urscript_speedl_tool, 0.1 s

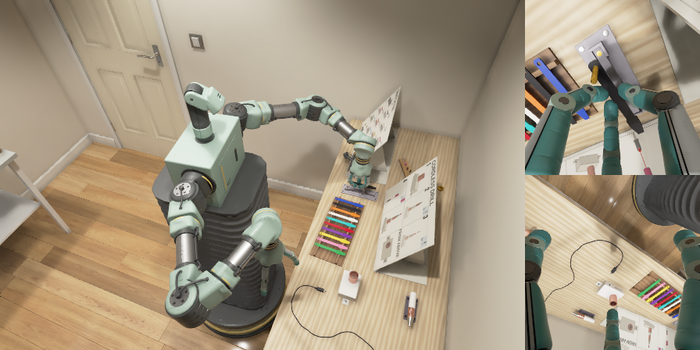R -51 1035 561, 0 100 0, 30 0 95, 142, tips 0 -82 147, 71 41 147, -71 41 147. L 337 1238 1071, 0 100 1, 39 -1 92, 12, tips 0 16 147, 10 -8 146, -11 -8 146. Base. Camera 2101, -6 73 68, 100 8 0

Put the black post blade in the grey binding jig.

speedl(in_tool([0.000, 0.000, 0.000, 0.00, 0.00, 0.00]), a=5) # right
rq_move(0) # right
set_thumb([0.000, 0.000, 0.000]) # right
set_index([0.000, 0.000, 0.000]) # right
set_middle([0.000, 0.000, 0.000]) # right
speedl(in_tool([0.008, 0.003, 0.046, 0.00, 0.00, 0.00]), a=5) # left
rq_move(255) # left
set_thumb([0.000, 0.000, 0.000]) # left
set_index([0.000, 0.000, 0.000]) # left
set_middle([0.000, 0.000, 0.000]) # left
set_base([0.000, 0.000, 0.00])
